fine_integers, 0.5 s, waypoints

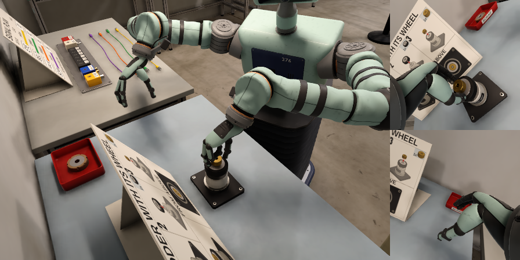R 599 -233 177, 21 35 -91, 87 -49 1, 70, tips 13 -2 105, 18 81 106, 4 81 106. L 629 38 105, -1 0 -100, -90 44 1, 21, tips 12 -16 104, 12 -63 105, 5 -37 56. Base. Camera 1042 286 619, -61 -45 -65, -55 83 -6
59884,-23348,17659,-24942,-14529,-5441,7006,1313,-207,10485,1813,8051,10597,359,8068,10554,62902,3757,10528,16639,-26596,-86,2103,1173,-1647,10395,1218,-6324,10540,525,-3697,5587,0,0,0

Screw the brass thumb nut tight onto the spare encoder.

59891,-23388,17656,-24939,-14523,-5448,7015,1319,-202,10487,1809,8066,10595,362,8087,10554,62967,3607,10568,27176,-15779,18,2162,1229,-1584,10446,1217,-6341,10540,525,-3698,6186,2,5,0
